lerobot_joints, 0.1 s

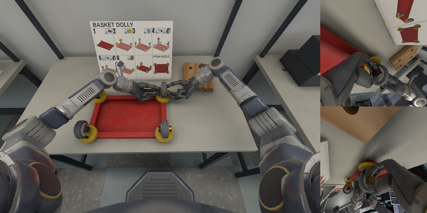R joints 32 57 -68 54 108 -88 116, 534 -47 85, -1 100 -1, -40 -1 -92, 22, tips 17 28 124, 23 64 124, 6 65 124, -10 41 59, -21 40 53. L joints 43 57 -85 76 104 -55 100, 534 14 86, 1 -100 0, -19 0 98, 18, tips 13 -30 124, 24 -63 125, 6 -64 125, -10 -43 56, -22 -41 51. Torso joints 551. Base. Head 0 57. Camera 104 0 598, 54 0 -84, 0 -100 0
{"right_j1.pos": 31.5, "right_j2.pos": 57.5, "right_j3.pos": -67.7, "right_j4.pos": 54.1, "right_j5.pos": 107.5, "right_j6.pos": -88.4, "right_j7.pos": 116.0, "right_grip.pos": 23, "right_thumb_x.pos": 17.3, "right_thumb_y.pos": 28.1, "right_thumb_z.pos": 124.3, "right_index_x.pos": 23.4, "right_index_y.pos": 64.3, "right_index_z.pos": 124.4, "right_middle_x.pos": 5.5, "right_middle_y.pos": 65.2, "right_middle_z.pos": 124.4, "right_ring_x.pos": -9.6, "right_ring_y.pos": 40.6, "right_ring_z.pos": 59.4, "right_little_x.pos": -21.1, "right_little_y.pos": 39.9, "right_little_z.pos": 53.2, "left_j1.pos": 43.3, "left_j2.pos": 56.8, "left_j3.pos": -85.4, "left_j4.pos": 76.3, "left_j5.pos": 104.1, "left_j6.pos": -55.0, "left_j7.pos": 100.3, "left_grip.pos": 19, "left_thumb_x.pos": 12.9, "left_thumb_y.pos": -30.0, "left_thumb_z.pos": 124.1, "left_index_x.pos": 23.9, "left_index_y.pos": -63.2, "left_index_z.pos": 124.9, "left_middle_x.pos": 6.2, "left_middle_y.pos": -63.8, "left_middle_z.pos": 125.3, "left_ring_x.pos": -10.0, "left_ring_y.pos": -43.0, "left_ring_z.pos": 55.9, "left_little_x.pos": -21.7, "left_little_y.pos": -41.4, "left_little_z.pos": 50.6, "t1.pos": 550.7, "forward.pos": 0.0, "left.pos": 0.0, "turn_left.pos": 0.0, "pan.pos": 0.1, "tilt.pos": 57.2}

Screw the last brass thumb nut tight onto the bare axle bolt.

{"right_j1.pos": 40.9, "right_j2.pos": 51.0, "right_j3.pos": -69.9, "right_j4.pos": 69.9, "right_j5.pos": 97.3, "right_j6.pos": -74.3, "right_j7.pos": 103.7, "right_grip.pos": 25, "right_thumb_x.pos": 15.5, "right_thumb_y.pos": 26.9, "right_thumb_z.pos": 124.0, "right_index_x.pos": 23.3, "right_index_y.pos": 65.3, "right_index_z.pos": 124.3, "right_middle_x.pos": 6.1, "right_middle_y.pos": 67.4, "right_middle_z.pos": 124.3, "right_ring_x.pos": -9.7, "right_ring_y.pos": 40.7, "right_ring_z.pos": 59.8, "right_little_x.pos": -20.7, "right_little_y.pos": 39.9, "right_little_z.pos": 53.3, "left_j1.pos": 36.3, "left_j2.pos": 61.0, "left_j3.pos": -83.1, "left_j4.pos": 65.3, "left_j5.pos": 114.4, "left_j6.pos": -68.4, "left_j7.pos": 110.3, "left_grip.pos": 4, "left_thumb_x.pos": 16.0, "left_thumb_y.pos": -45.2, "left_thumb_z.pos": 119.8, "left_index_x.pos": 22.6, "left_index_y.pos": -56.2, "left_index_z.pos": 122.9, "left_middle_x.pos": 5.3, "left_middle_y.pos": -56.9, "left_middle_z.pos": 123.0, "left_ring_x.pos": -10.1, "left_ring_y.pos": -43.2, "left_ring_z.pos": 55.8, "left_little_x.pos": -21.4, "left_little_y.pos": -41.4, "left_little_z.pos": 50.5, "t1.pos": 550.4, "forward.pos": 0.0, "left.pos": 0.1, "turn_left.pos": 0.0, "pan.pos": 0.1, "tilt.pos": 57.1}
